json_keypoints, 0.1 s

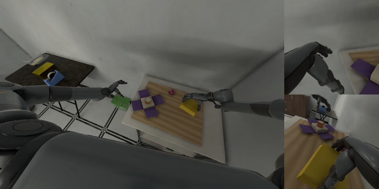R 519 -284 943, -20 22 -96, 48 87 10, 96, tips 18 -25 116, 28 99 123, 6 99 123, -17 98 120. L 544 249 967, 29 -54 -79, -95 -5 -31, 96, tips 17 13 122, 29 -106 123, 6 -107 124, -18 -106 122. Base. Camera 119 13 1600, 54 10 -84, 19 -98 0
{"right": {"points": [542.4, -310.3, 1058.2, 491.0, -334.8, 937.6, 546.3, -233.5, 949.3], "thumb": [18.1, -24.6, 116.1], "index": [28.4, 99.2, 123.0], "middle": [5.6, 99.0, 123.3], "ring": [-17.2, 98.0, 120.5]}, "left": {"points": [509.0, 314.4, 1061.0, 488.9, 246.0, 948.4, 598.8, 252.2, 984.7], "thumb": [16.6, 12.6, 121.8], "index": [29.1, -106.2, 123.4], "middle": [5.6, -106.6, 124.2], "ring": [-17.9, -106.5, 121.5]}, "base": [0.0, 0.0, 0.000]}

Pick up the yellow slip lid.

{"right": {"points": [560.7, -284.4, 1058.5, 497.7, -291.1, 942.1, 561.9, -200.0, 956.3], "thumb": [16.9, -24.6, 115.9], "index": [27.7, 95.8, 123.8], "middle": [5.6, 97.0, 123.4], "ring": [-17.3, 94.0, 121.1]}, "left": {"points": [478.6, 304.1, 1043.6, 471.9, 225.8, 935.9, 578.7, 249.4, 974.7], "thumb": [16.7, 12.7, 121.8], "index": [28.7, -105.8, 122.9], "middle": [5.6, -106.8, 124.2], "ring": [-17.5, -106.6, 121.5]}, "base": [0.2, 0.0, 0.000]}
